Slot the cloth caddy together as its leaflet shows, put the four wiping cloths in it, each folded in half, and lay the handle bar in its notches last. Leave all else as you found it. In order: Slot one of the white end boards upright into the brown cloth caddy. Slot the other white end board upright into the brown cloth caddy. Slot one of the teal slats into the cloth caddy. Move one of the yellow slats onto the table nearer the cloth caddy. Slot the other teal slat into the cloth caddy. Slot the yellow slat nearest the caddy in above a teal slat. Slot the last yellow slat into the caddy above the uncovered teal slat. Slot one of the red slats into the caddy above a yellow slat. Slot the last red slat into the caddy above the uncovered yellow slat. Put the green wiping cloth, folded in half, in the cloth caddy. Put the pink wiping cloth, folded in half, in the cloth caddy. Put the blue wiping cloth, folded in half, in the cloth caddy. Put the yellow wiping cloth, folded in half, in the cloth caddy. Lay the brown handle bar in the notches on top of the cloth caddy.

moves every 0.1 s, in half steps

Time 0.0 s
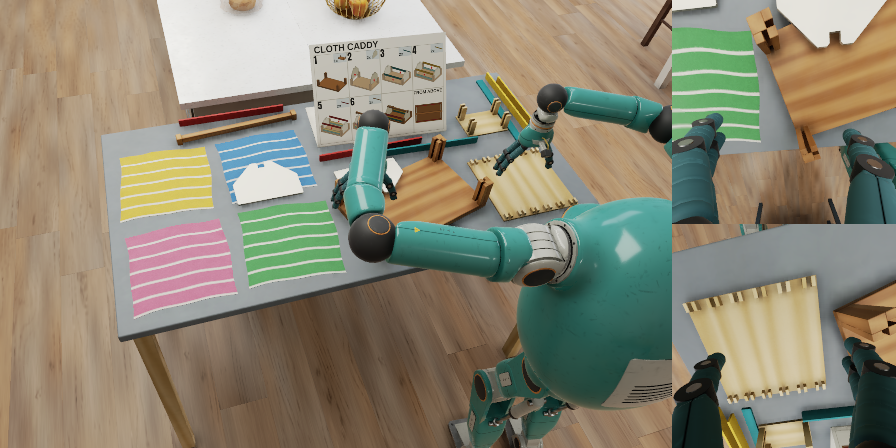C550 R645778536500600499401500483126t500425646i512574647m488574647e719727526 L533768494500600499599500515126t500575645i512426647m488426647e529714419

hold
R500498500
R500496500500502500500
R499484503500506500500
R499470507500512500500
R497466508499520498500
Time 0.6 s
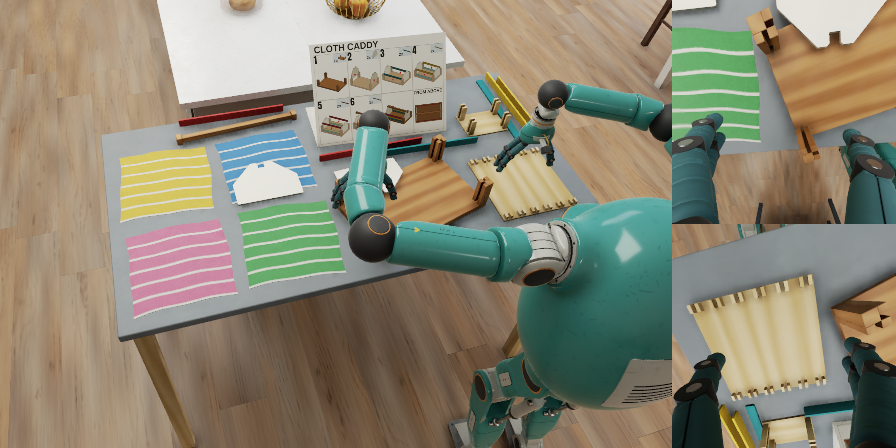C550 R644776537500600499401500487126t500425646i512574647m488574647e718725526 L533768494500600500599500515126t500575645i512426647m488426647e529714419

R495472509499528498500
R493482509499530498500
R491490510498532496500
R491496510498532496500
R491500510498532496500
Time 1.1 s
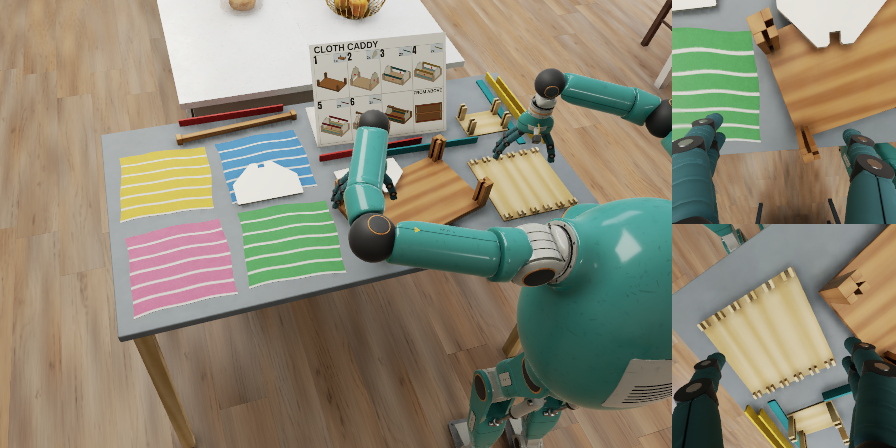C550 R643770539502600498401503514126t500425646i512574647m488574647e714722525 L533768494500600499599500515126t500575645i512426647m488426647e529714419

R493498509498532496500
R491498508498532496500
R491498508498534496500
R491498510498534496500
R491498510498532496500
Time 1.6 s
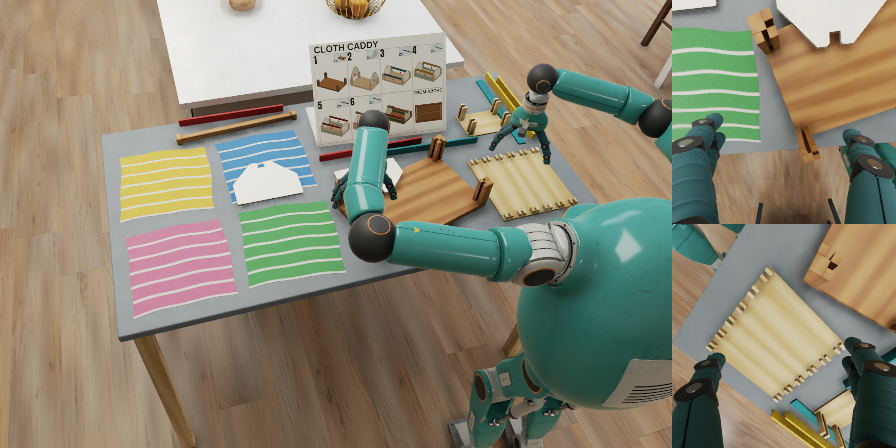C550 R640770542506600494412507547126t500425646i512574647m488574647e709722524 L533768494500600499599500515126t500575645i512426647m488426647e529714419

R493498509498532496500
R493498509498532496500
R491498510498532496500
R491498510498532496500
R491498510498532496500
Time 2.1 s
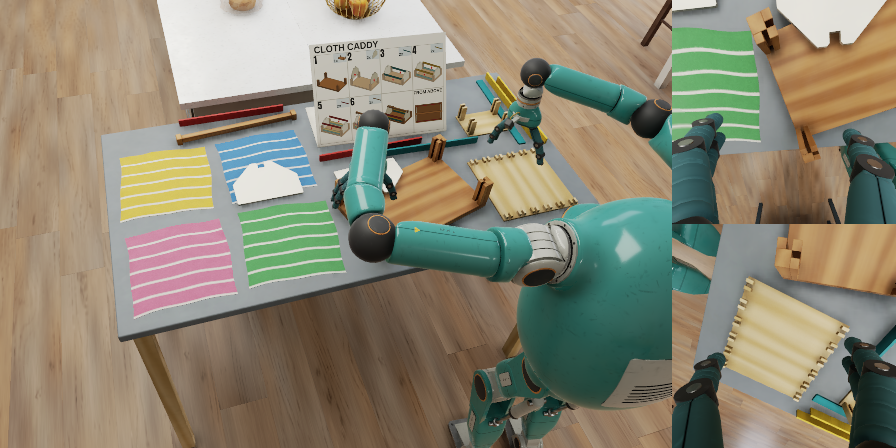C550 R638769544507599490431512571126t500425646i512574647m488574647e703721523 L533768494500600499599500515126t500575645i512426647m488426647e529714419

R491498510498532496500
R493498509498532496500e482488493
R493498509498532496500e482488495
R491496510498532496500
R491500508498532496500
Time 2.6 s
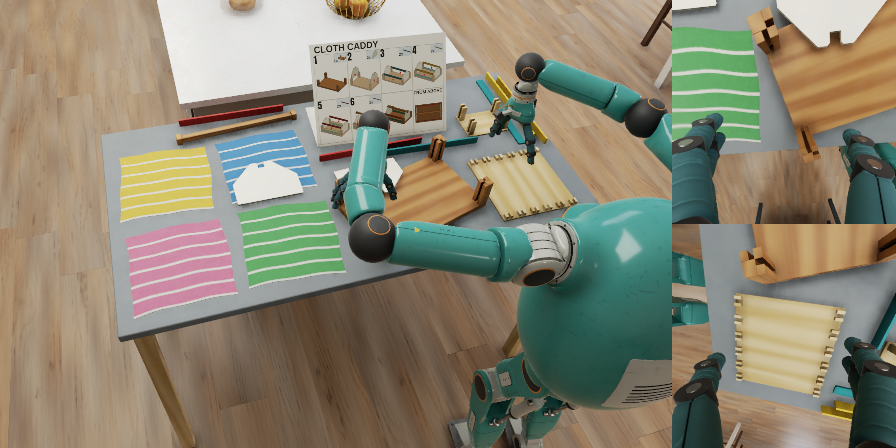C550 R636769547508599486456516589126t500425646i512574647m488574647e698719521 L533769494500600499599500515126t500575645i512426647m488426647e529714419

R491496510498532496500
R493496509498532496500
R492498508498532496500
R492498508498530496500
R492498508499524498500
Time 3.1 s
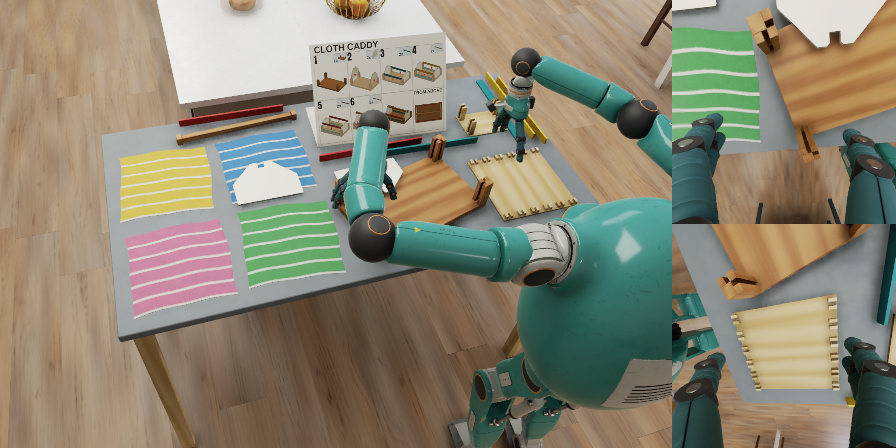C550 R634768549507598482486519597126t500425646i512574647m488574647e692718518 L533768494500600499599500515126t500575645i512426647m488426647e529714419

R496498506499516498500
R499500503500508500500
R499500503500504500500
R501500502
hold
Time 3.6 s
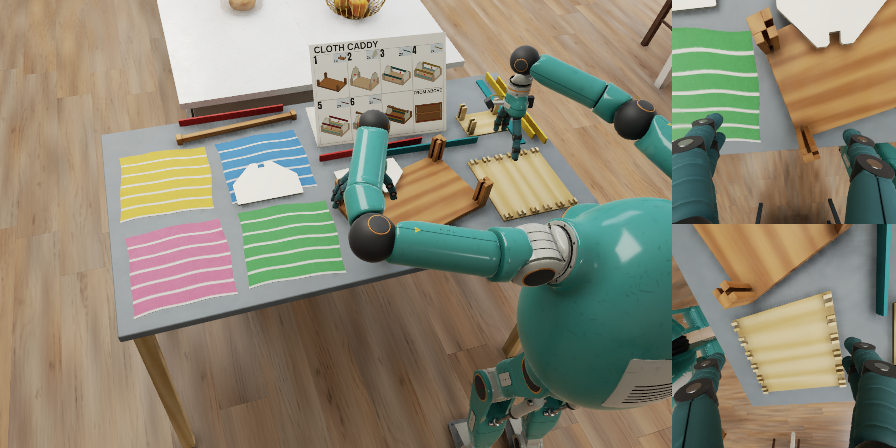C550 R633768550506598481494519598126t500425646i512574647m488574647e690718518 L533768494500600500599500515126t500575645i512426647m488426647e529714419

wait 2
Rt500498499i500503499m500503499
Rt500490494i500510495m500510495
Rt500481487i500520488m500520488
Rt500477482i500524484m500524484
Rt500482485i500520486m500520486
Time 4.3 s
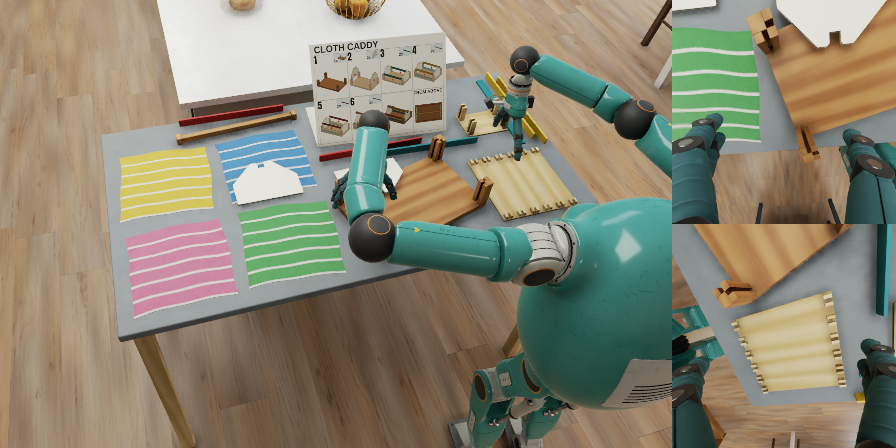C550 R633768550506598481494519598126t500408634i512591637m488591637e690718518 L533768494500600499599500515126t500575645i512426647m488426647e529714419

Rt500490491
hold
Ri500501499m500501499
hold
B501501501
B502505503
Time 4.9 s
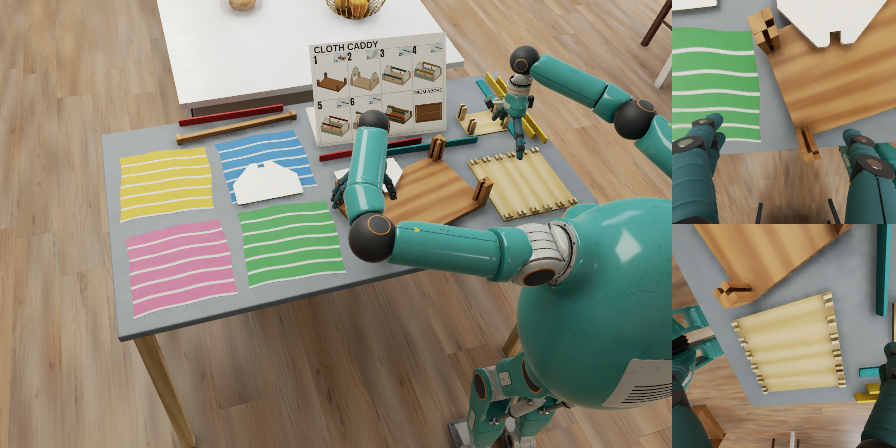C550 R633768550506598481494519598126t500398626i512602629m488602629e690718518 L532768494500600500599500516126t500575645i512426647m488426647e529714419

B505510506
B507515509
B509519511
B511523514
B513527516
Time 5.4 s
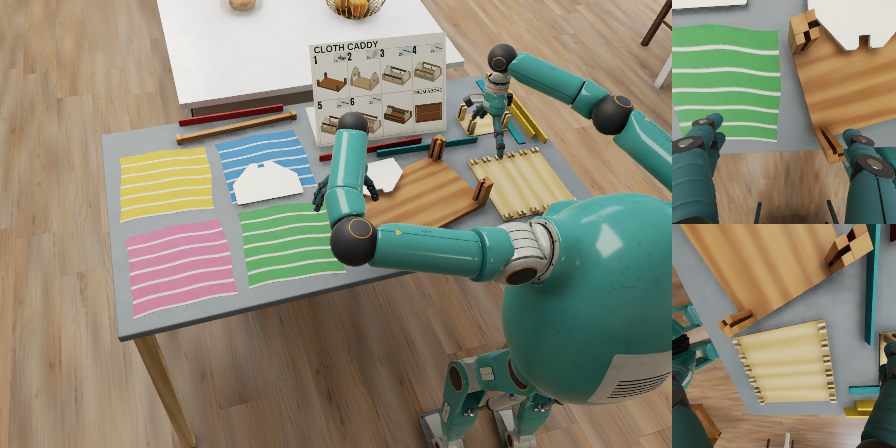C550 R617768551507598481490519598126t500398626i512602629m488602629e678718521 L519768491500600500598500520126t500575645i512426647m488426647e521714417

B515531518
B516533520
B516535521
B516536522
B517537522
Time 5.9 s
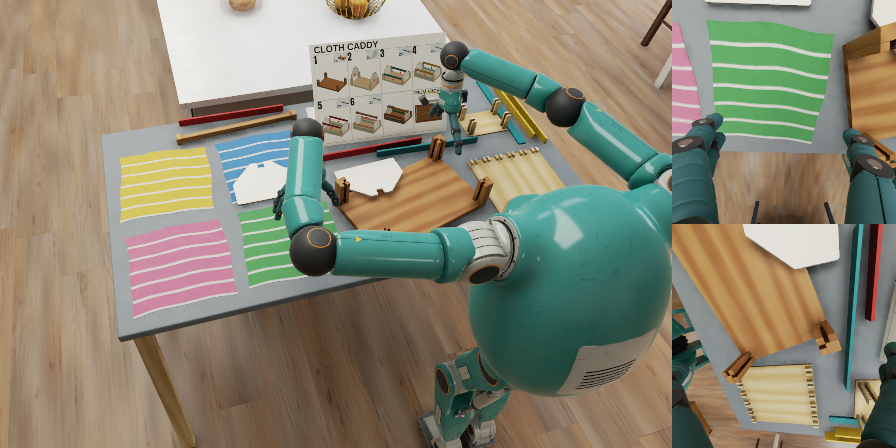C550 R587768552509598482482519596126t500398626i512602629m488602629e651718527 L494768484500600500596500527126t500575645i512426647m488426647e502714411

B517537522
B517536522
B516534521
B516533520
B514530518
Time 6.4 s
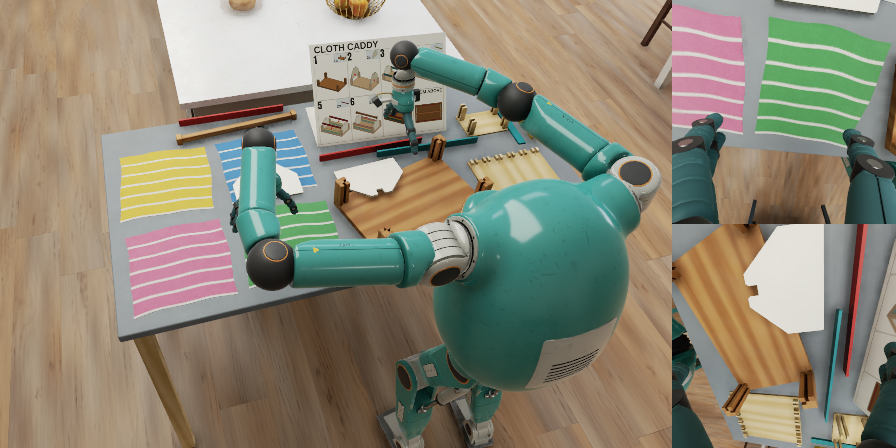C550 R557768550510598483474519595126t500398626i512602629m488602629e622718530 L470768475500600500594500535126t500575645i512426647m488426647e483714402

B513527516
B511523514
B509519512
B507515509
B505510506
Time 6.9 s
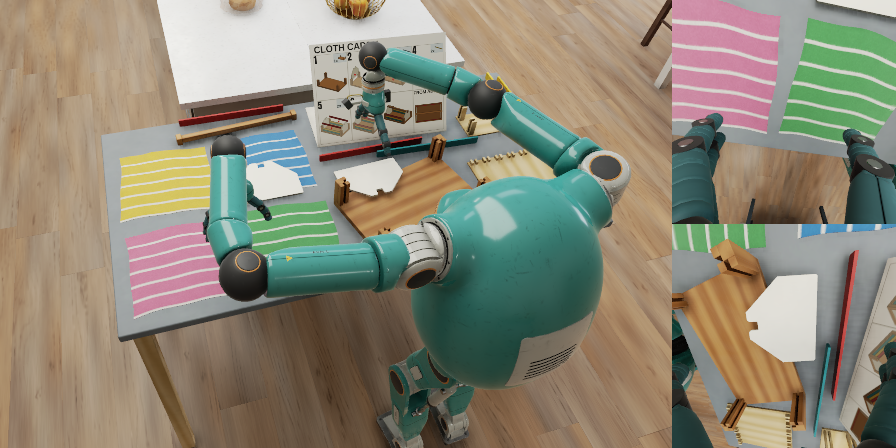C550 R540768548511598483470519593126t500398626i512602629m488602629e604718531 L456768469500600500592500539126t500575645i512426647m488426647e472714396

B503505503
hold
hold
hold
hold
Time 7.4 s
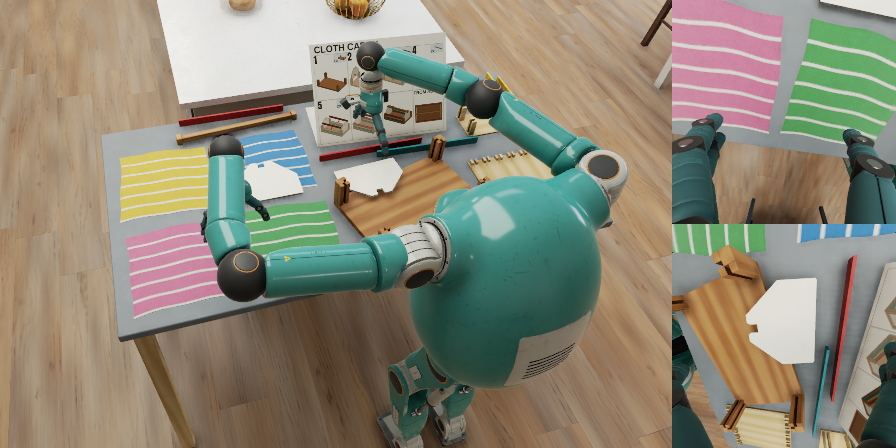C550 R539768548511598483470519593126t500398626i512602629m488602629e602718531 L456768469500600500592500540126t500575645i512426647m488426647e471714396

hold
hold
R500500500
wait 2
R500502500t500508508i500491506m500491506
R500506500t500512510i500487508m500487508
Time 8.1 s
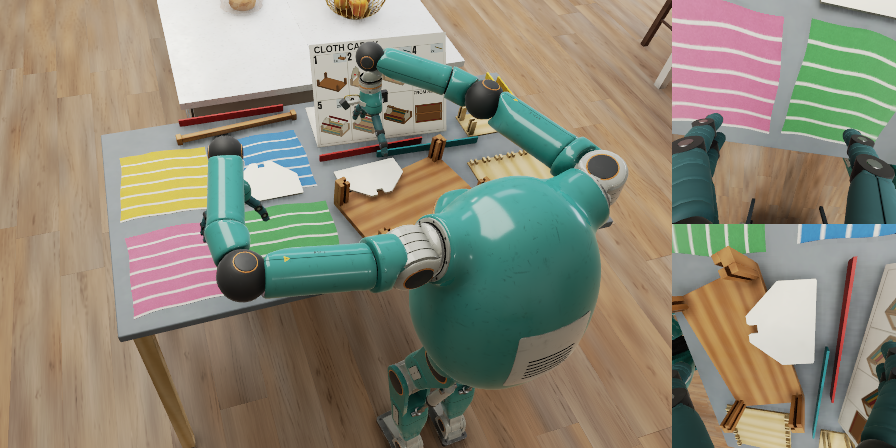C550 R539768548511598483470519593126t500402630i512598632m488598632e602718531 L455768469500600499592500540126t500575645i512426647m488426647e471714396

R502514499t500512510i500487508m500487508
R503524497t500513510i500489507m500489507
R505534496t500512508i500488508m500488508
R505540496499500498500t500503501i500496502m500496502
R505542496t500510504i500490505m500490505
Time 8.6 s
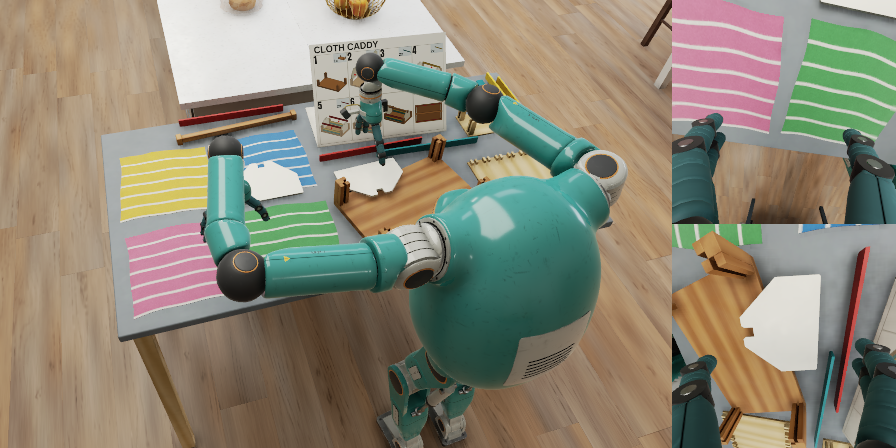C550 R539775547511598483470519593126t500418641i512582642m488582642e604723533 L455768469500600499592500540126t500575645i512426647m488426647e471714396

R504544494t500500501i500499501m500499501
R504542494t500507504i500494503m500494503
R505542496t500516506i500487505m500487505
R505542496499498498500t500502501i500499501m500499501
R504542494t500507503i500494503m500494503
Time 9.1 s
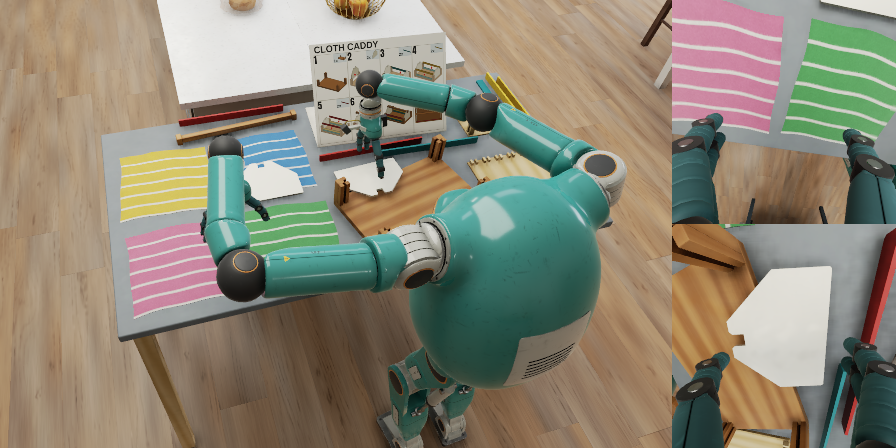C550 R541788546512598483469520593126t500428646i512574646m488574646e605730534 L455768469500600499592500540126t500575645i512426647m488426647e471714396

R502536495t500491496i500506498m500506498
R504528498t500493497
R502518499
R502508499
hold
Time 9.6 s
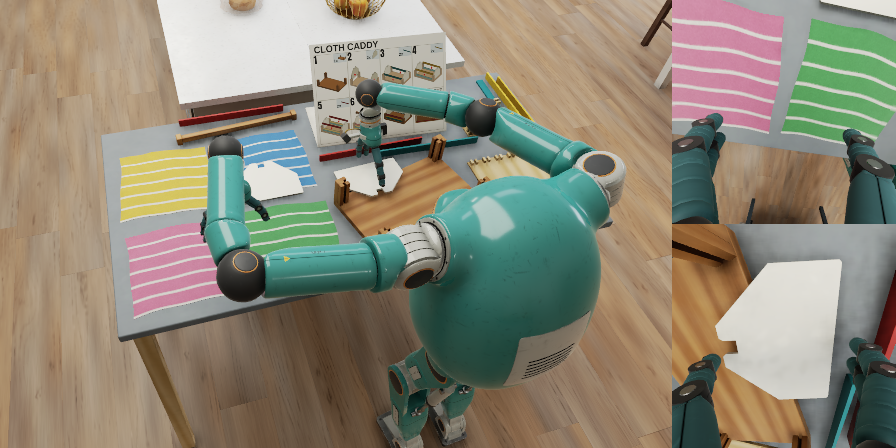C550 R541794545513598483469520593126t500421643i512578644m488578644e606734534 L455768469500600500592500540126t500575645i512426647m488426647e471714396

R500500500
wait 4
R500504500
R499508498
R499510498501500502500
R499510498
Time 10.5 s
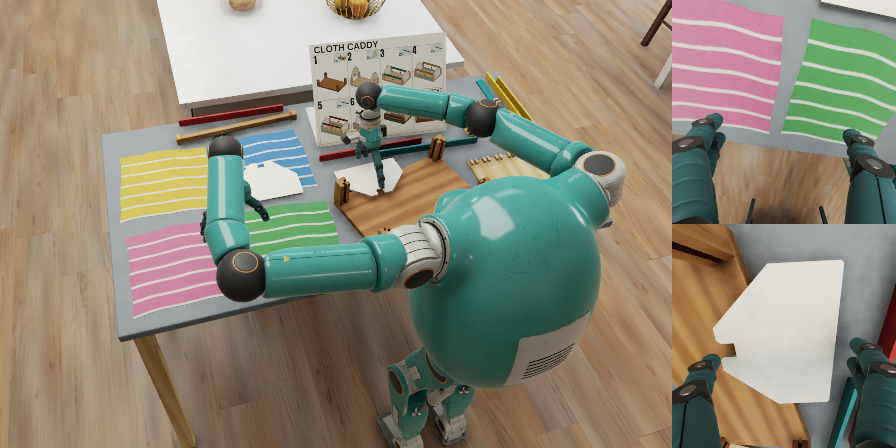C550 R541795545512598483469520593126t500421643i512578644m488578644e606734534 L455768469500600499592500540126t500575645i512426647m488426647e471714396

R502512499503500501500
R501512497
R501512497
R499510498
R499508498501500502500
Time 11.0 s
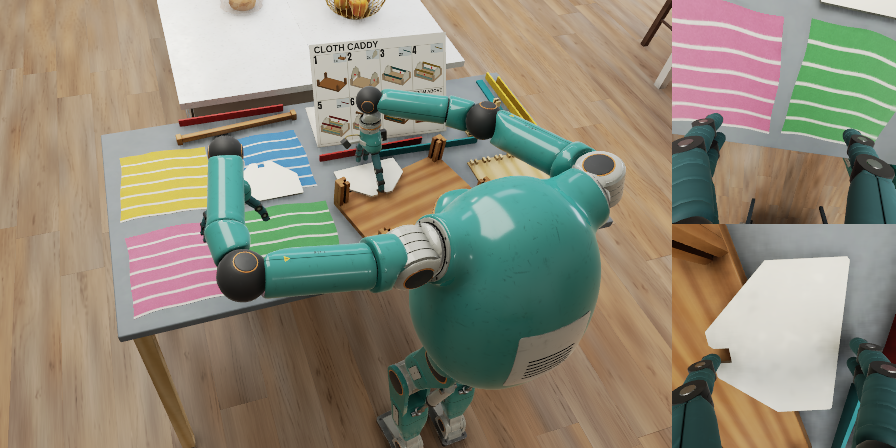C550 R541798544511598484469519593126t500421643i512578644m488578644e607736534 L455768469500600499592500540126t500575645i512426647m488426647e471714396

R502506499
R502506499
R499506498
R499508498
R502506499
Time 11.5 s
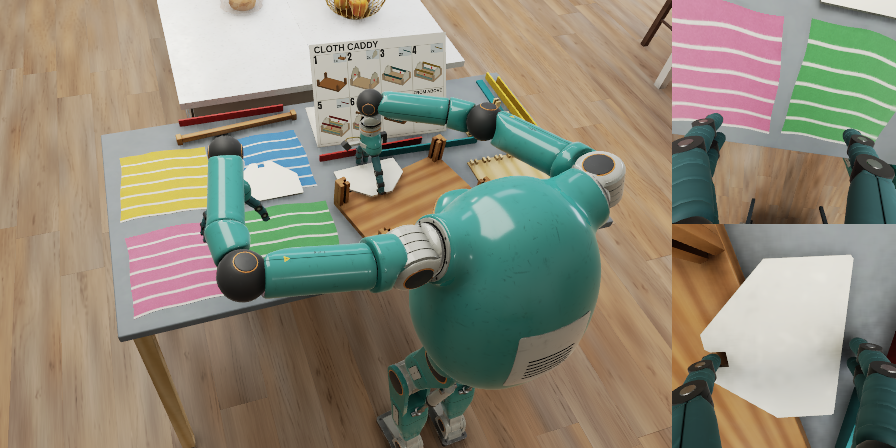C550 R541800544511598485469518593126t500421643i512578644m488578644e608737534 L455768469500600499592500540126t500575645i512426647m488426647e471714396

R502504499
hold
R500502500
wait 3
Rt500509502i500496502m500496502
Rt500510502
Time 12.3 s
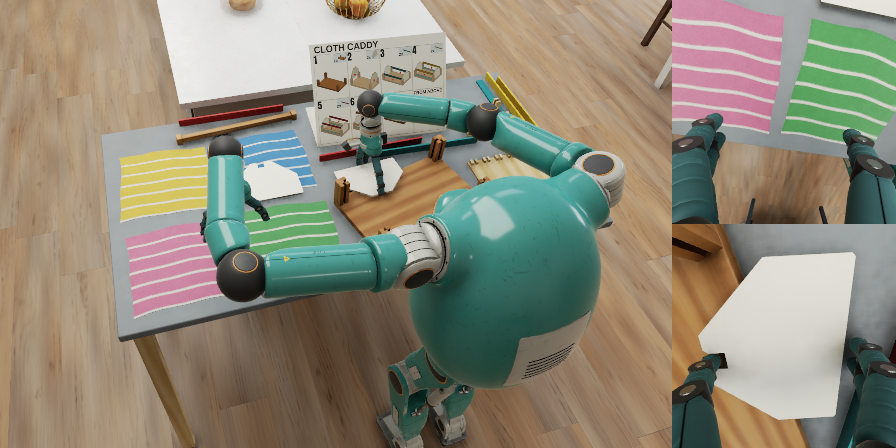C550 R542801544511598485469518593126t500421643i512578644m488578644e608738534 L455768469500600499592500540126t500575645i512426647m488426647e471714396

Rt500509502i500496502m500496502
Rt500505501i500496501m500496501
Ri500494500m500494500
Rt500498500i500498500m500499500
Rt500504502i500496502m500496502
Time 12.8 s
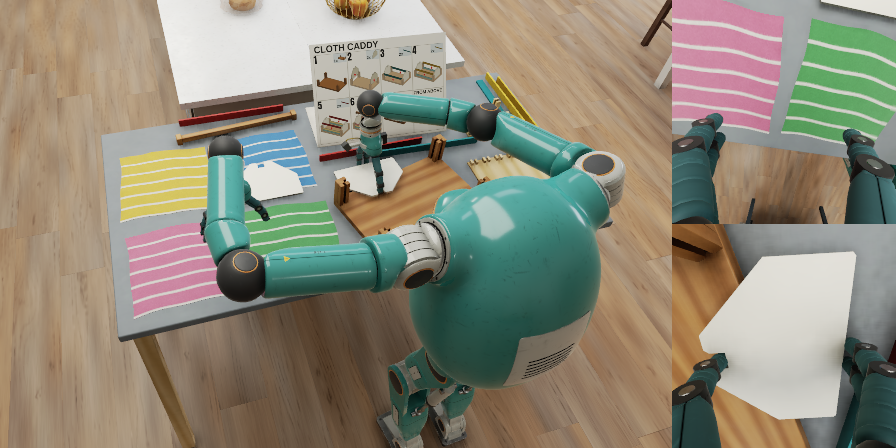C550 R541801544511598485469518593125t500429645i512572646m488572646e608738534 L455768469500600499592500540126t500575645i512426647m488426647e471714396

Rt500512504i500493504m500493504
R500502500t500516504i500490504m500489504
Rt500514503
Ri500490503m500489503
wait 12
R500502500
R500498500
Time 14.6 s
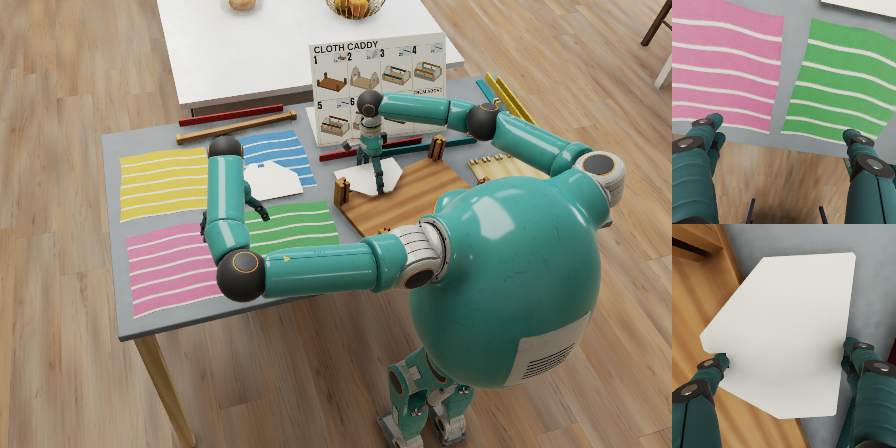C550 R541800544511598485469518593123t500431646i512572647m488571647e608738534 L455768469500600499592500540126t500575645i512426647m488426647e471714396

R500494500e499488503
R500490500
R500486500
R500488500t500510502i500492502m500493502
R500484500t500506501i500494501m500495501
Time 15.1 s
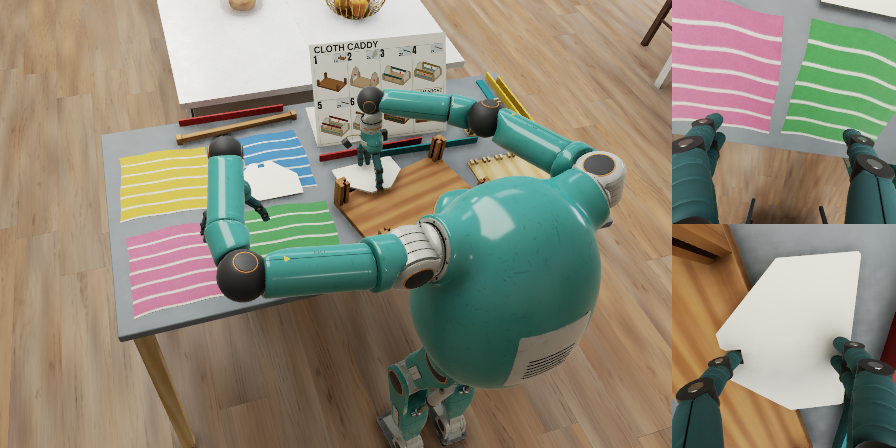C550 R541797544511598485469518593100t500444649i512562650m488561650e608735535 L455768469500600499592500540126t500575645i512426647m488426647e471714396

R500484500t500504500
R500486500t500503499i500497499m500497499
R500488500t500492496i500508496m500508496
Rt500496496i500506496m500506496
R500498500t500499497i500503497m500503497
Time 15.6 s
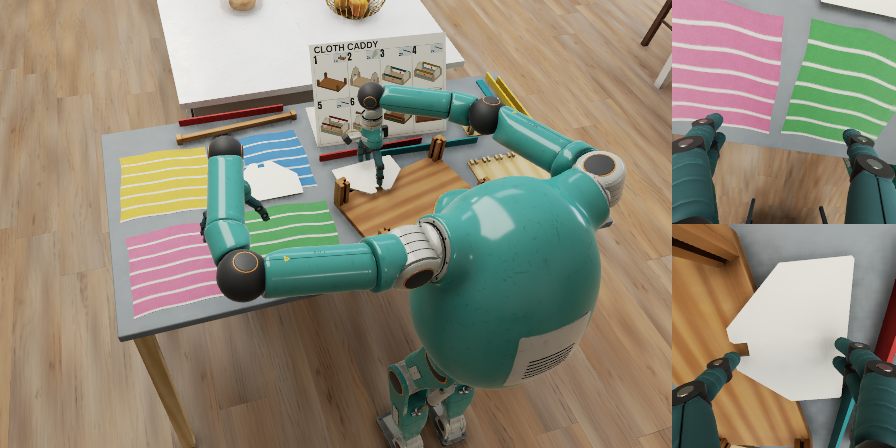C550 R541794544511598485469518593104t500442646i512564647m488563647e608734535 L455768469500600499592500540126t500575645i512426647m488426647e471714396

R500500500t500504499i500498499m500498499
Rt500504500i500495500m500496500
Ri500495500m500495500
Rt500500501i500495500m500495500
Rt500499500i500495500m500495500
Ri500495500m500495500
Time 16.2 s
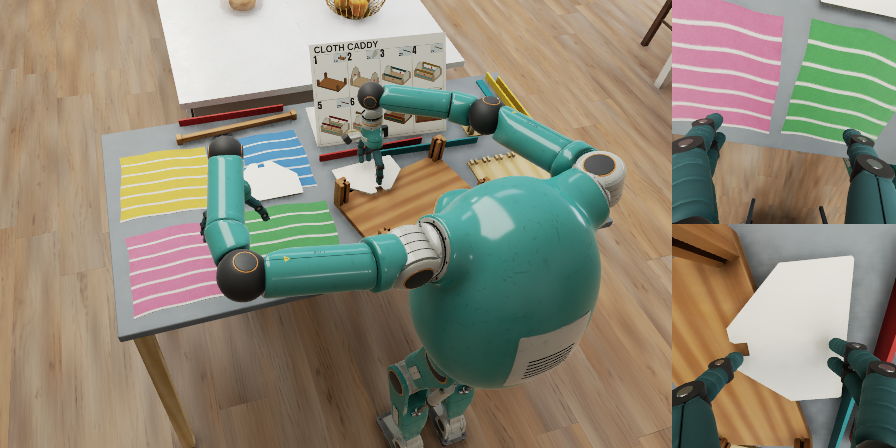C550 R541794544511598485469518593094t500446646i512557646m488557647e608734535 L455768469500600500592500540126t500575645i512426647m488426647e471714396

Rt500501500i500495500m500495500
Rt500502500i500495500m500495500
Ri500494500m500495500
Rt500503500i500494500m500495500
Rt500503500i500494500m500495500
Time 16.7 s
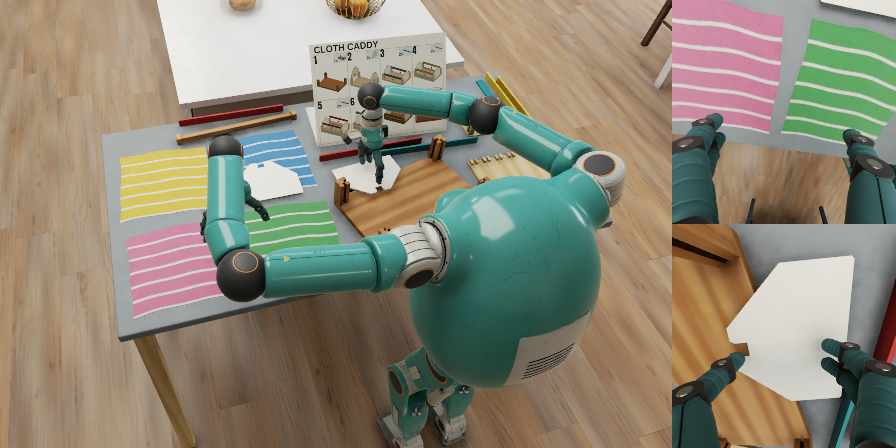C550 R541794544511598485469518593083t500448646i512548646m488549647e608734535 L455768469500600500592500540126t500575645i512426647m488426647e471714396

Rt500503500i500494500m500495500
Rt500503500i500495500m500495500
Rt500503500i500495500m500495500
Rt500504500i500495500m500495500
Rt500504500i500495500m500495500
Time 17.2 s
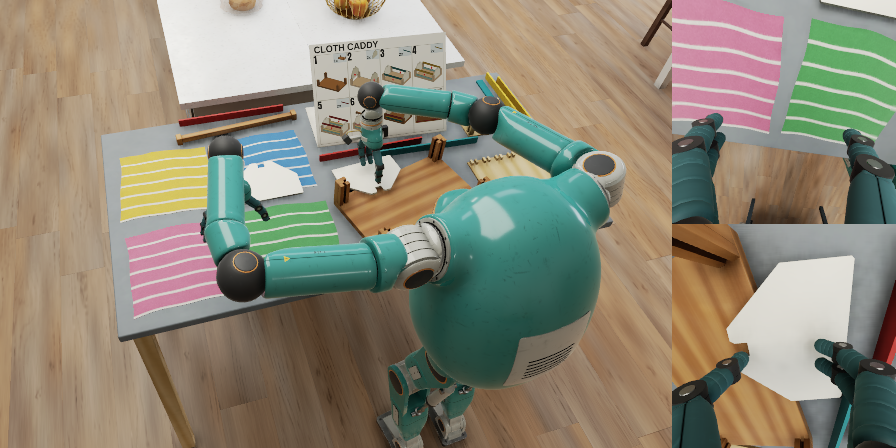C550 R541794544511598485469518593071t500453646i512540646m488542646e608734535 L455768469500600500592500540126t500575645i512426647m488426647e471714396

Rt500504500i500495500m500495500
Rt500504500i500495500m500495500
Rt500505500i500495500m500495500
Rt500505500i500495500m500495500
Rt500505500i500495500m500495500
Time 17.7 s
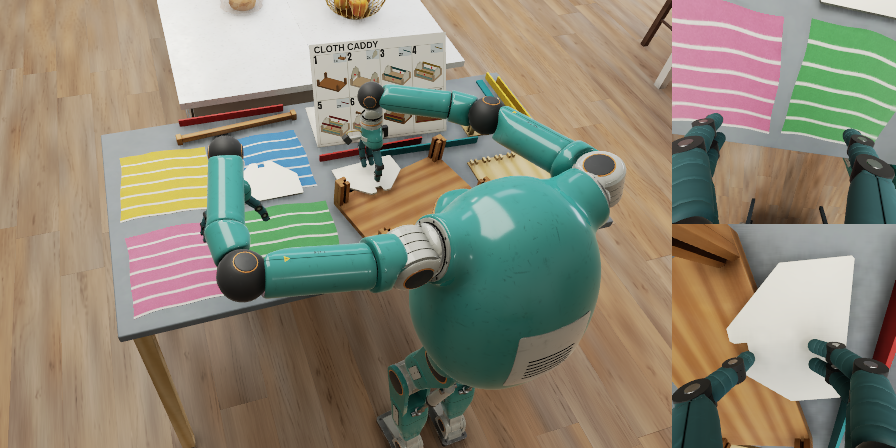C550 R541794544511598485469518593058t500459646i512534646m488535647e608734535 L455768469500600500592500540126t500575645i512426647m488426647e471714396

Rt500505500i500495500m500495500
Rt500505500i500495500m500495500
Rt500505500i500495500m500495500
Rt500505500i500495500m500495500
Rt500505500i500495500m500495500
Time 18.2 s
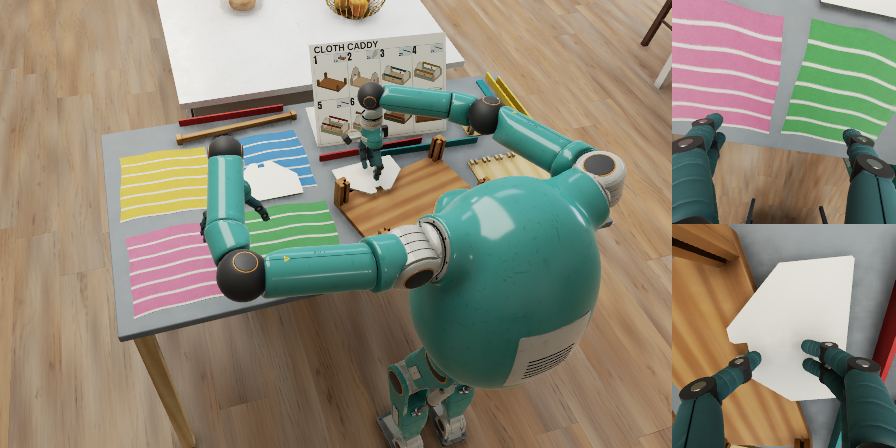C550 R541794544511598485469518593043t500467646i512526646m488527647e608734535 L455768469500600499592500540126t500575645i512426647m488426647e471714396

Rt500505500i500495500m500495500
Rt500505500i500495500m500495500
Rt500505500i500495500m500495500
Rt500505500i500495500m500495500
Rt500505500i500495500m500495500
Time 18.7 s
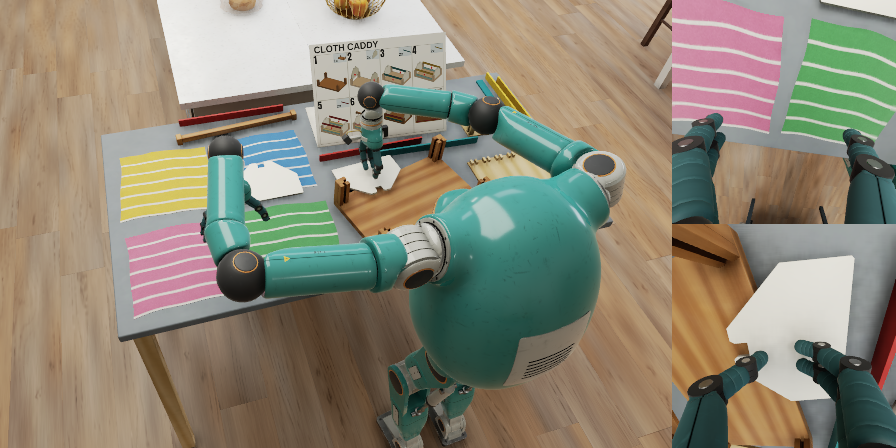C550 R541794544511598485469518593028t500474646i512519646m488520647e608734535 L455768469500600499592500540126t500575645i512426647m488426647e471714396

Rt500505500i500495500m500495500
Rt500505500i500495500m500495500
Rt500505500i500495500m500495500
Rt500505500i500495500m500495500
Rt500505500i500495500m500495500
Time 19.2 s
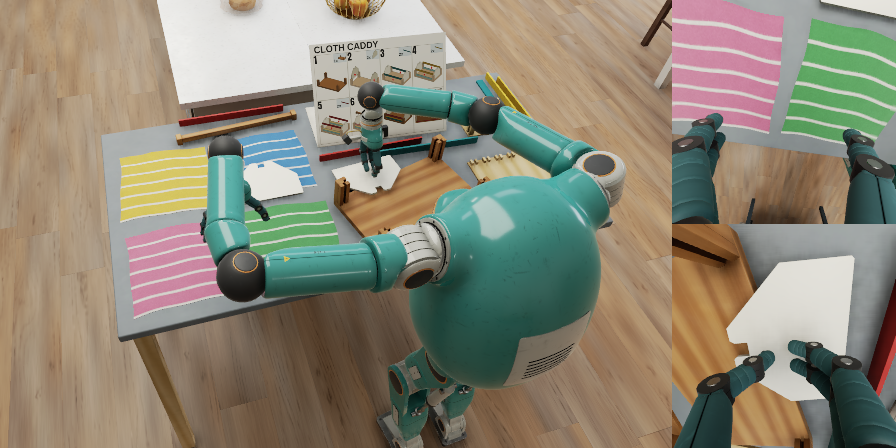C550 R541794544511598485469518593014t500481646i512512647m488514647e608734535 L455768469500600499592500540126t500575645i512426647m488426647e471714396

Rt500505500i500495500m500495500
Rt500505500i500495500m500495500
Rt500505500i500495500m500495500
Rt500503500i500499500m500498500
Rt500492500i500513500m500512500
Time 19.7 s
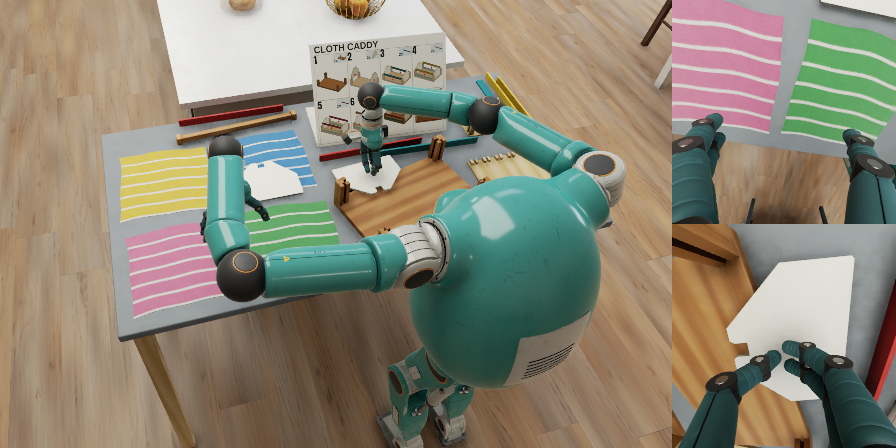C550 R541794544511598485469518593001t500488646i512507647m488507647e608734535 L455768469500600499592500540126t500575645i512426647m488426647e471714396

Rt500482500i500522500m500519500
Rt500476500i500528500m500524500
Rt500473500i500525501m500528500
Rt500473500i500529500m500530500
Rt500474499i500529499m500530499
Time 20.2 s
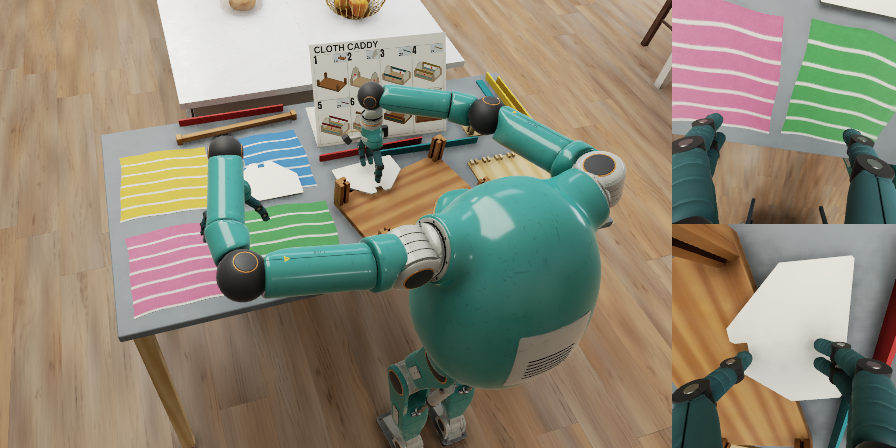C550 R541794544511598485469518593077t500452646i512546648m488546648e608734535 L455768469500600499592500540126t500575645i512426647m488426647e471714396

Rt500473499i500525499m500527499
Rt500474498i500528497m500528497
Rt500482498i500520497
Rt500491498
Rt500496499
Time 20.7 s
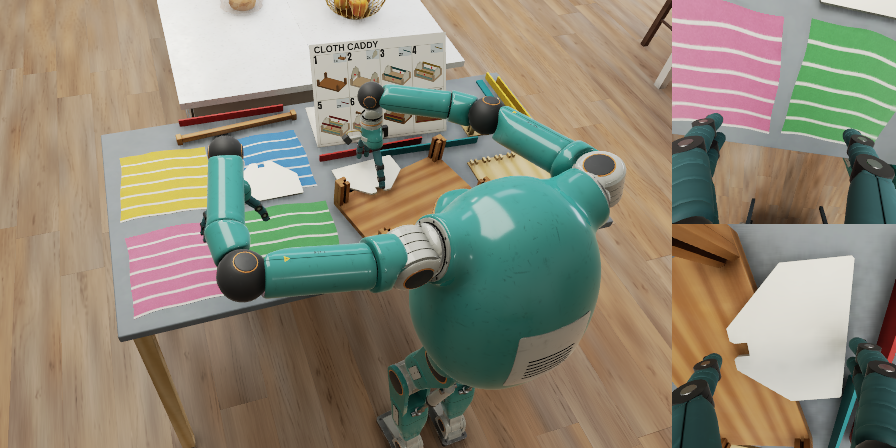C550 R541794544511598485469518593126t500422644i512578645m488578645e608734535 L455768469500600499592500540126t500575645i512426647m488426647e471714396

Rt500498499
hold
hold
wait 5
R499500503
hold
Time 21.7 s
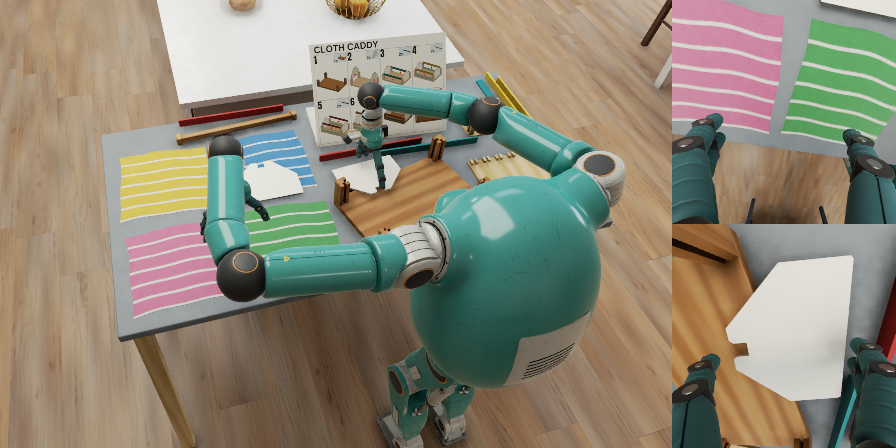C550 R541794544511598485469518593126t500420643i512578644m488578645e608734535 L455768469500600499592500540126t500575645i512426647m488426647e471714396

R497502503500498500500
R497502508501498502500
R497504508503498501500
R497504508
R495504509500496500500
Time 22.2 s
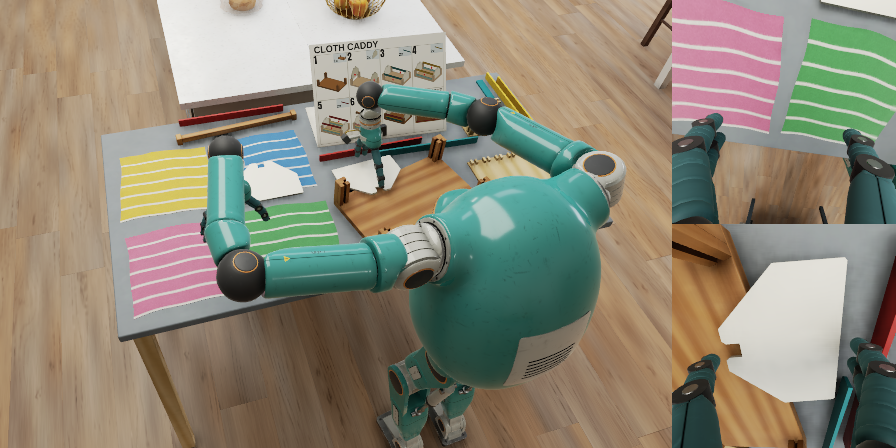C550 R541795546510598486467517593126t500420643i512578644m488578645e607734534 L455768469500600499592500540126t500575645i512426647m488426647e471714396

R495502509
R496502506501498502500
R498502505
hold
hold
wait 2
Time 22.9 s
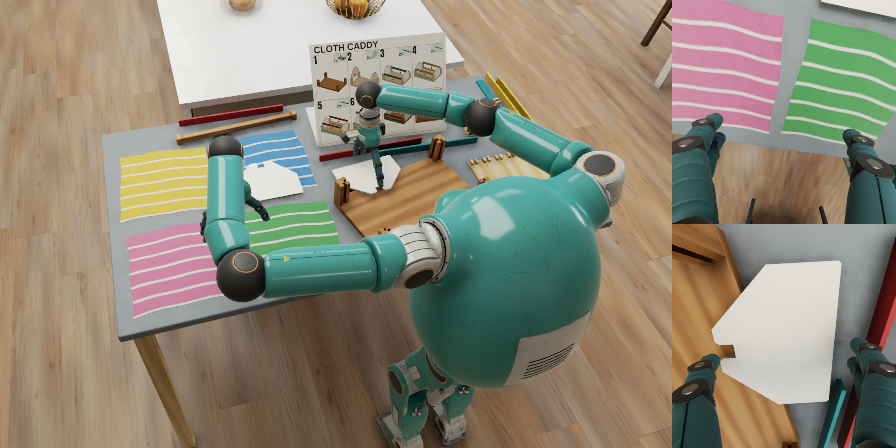C550 R540796547510599486465517592126t500420643i512578644m488578645e606733533 L455768469500600499592500540126t500575645i512426647m488426647e471714396

R501500502
hold
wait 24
R500502500
R499506498
R499510498
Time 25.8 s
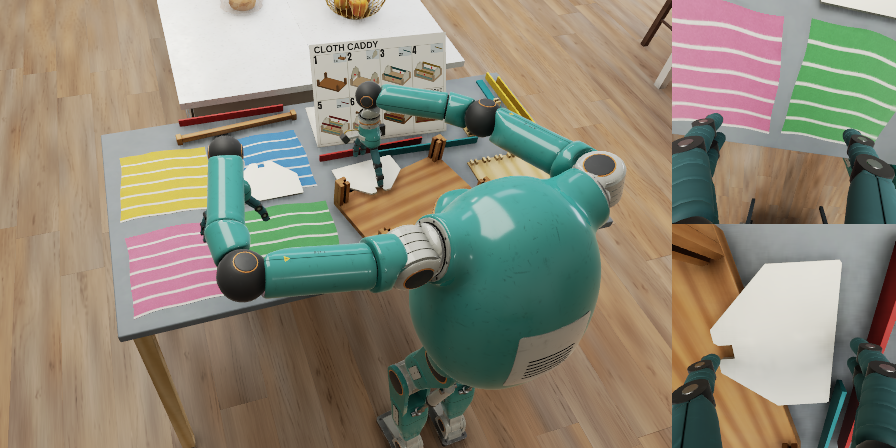C550 R540796547510599486465517592126t500420643i512578644m488578645e606734533 L455768469500600499592500540126t500575645i512426647m488426647e471714396

R501510497
R501510497502498499500
R502512499
R501512497
R501510497
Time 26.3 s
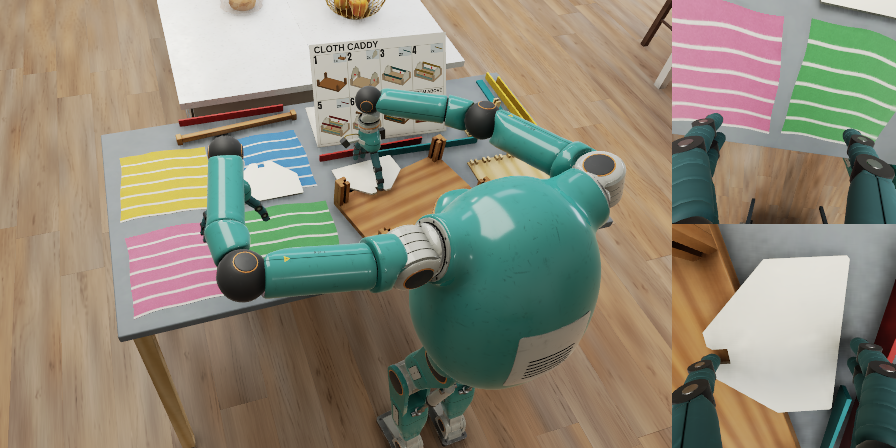C550 R540799547510599487465516592126t500420643i512578644m488578645e606735533 L455768469500600499592500540126t500575645i512426647m488426647e471714396

R500508500
R500506500
R501506497
hold
R500504500
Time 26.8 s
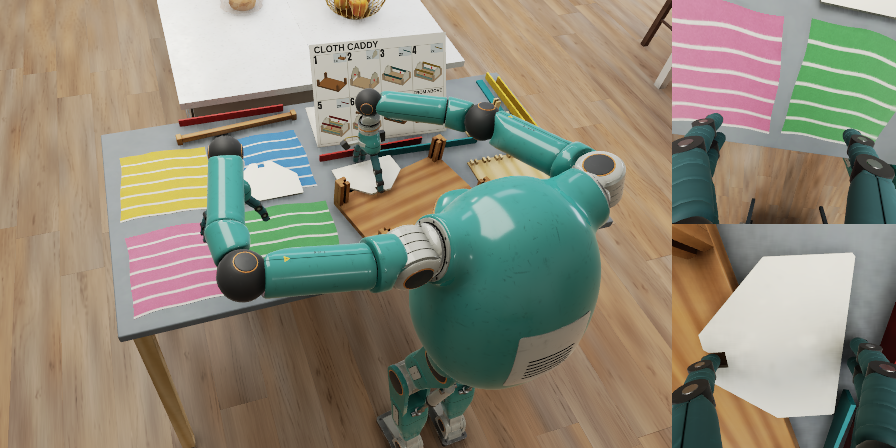C550 R540801546510599487465516592126t500420643i512578644m488578645e606736533 L455768469500600499592500540126t500575645i512426647m488426647e471714396

hold
R500502500
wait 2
Rt500508502i500493502m500493502
hold
Rt500506502i500495502
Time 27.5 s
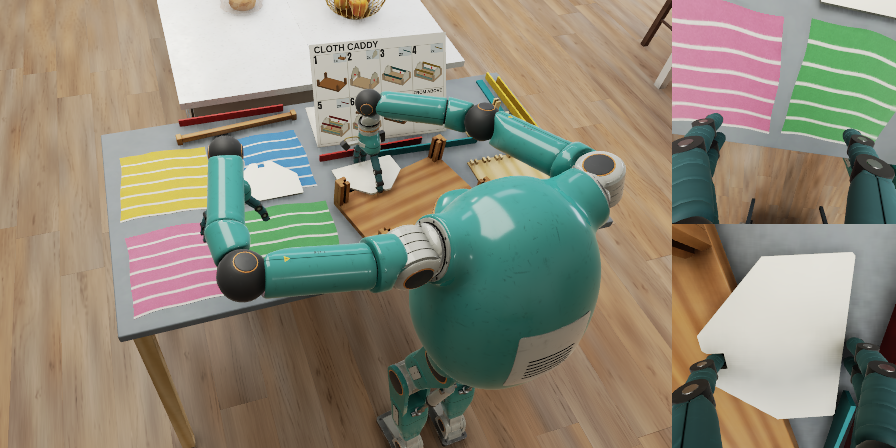C550 R540801547510599487465516592126t500426645i512574646m488574646e606737533 L455768469500600499592500540126t500575645i512426647m488426647e471714396

Rt500501501i500493501m500494501
Rm500494500
Rt500505500m500499500
Rt500502501i500499501m500500501
Rt500505502i500497501m500497501
Rt500505502i500495502m500493502
Rt500506502i500494502
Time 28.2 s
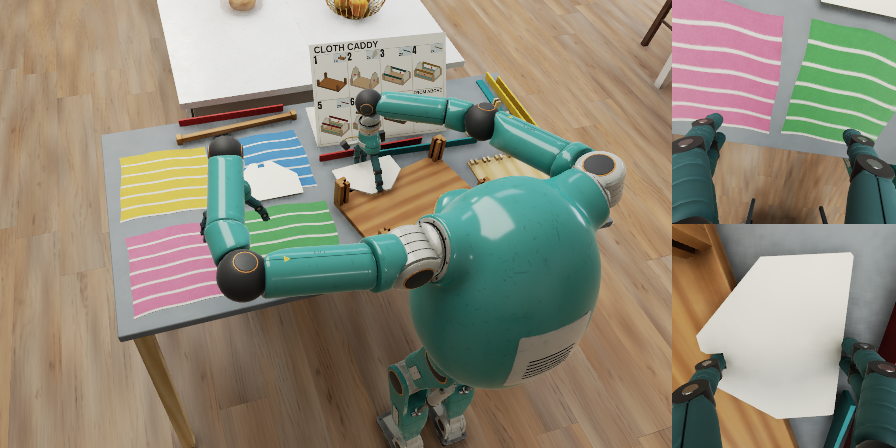C550 R540801547510599487465516592125t500428646i512570646m488570647e606737533 L455768469500600500592500540126t500575645i512426647m488426647e471714396

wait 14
R500498500
R500496500
R500494500
R500494500
Rm500497501
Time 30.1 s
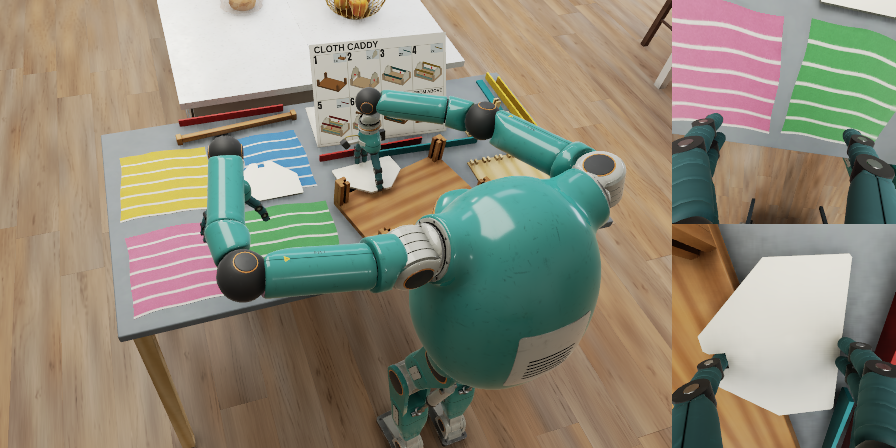C550 R540800547510599487465516592119t500430647i512567648m488566648e606736533 L455768469500600499592500540126t500575645i512426647m488426647e471714396

Rt500504501
hold
Ri500497500
Rm500497500
Rt500504501i500496500
Rm500497500
Rt500505501
R500502500i500497500m500497500
Rt500505500
Rt500505500i500496500m500497500
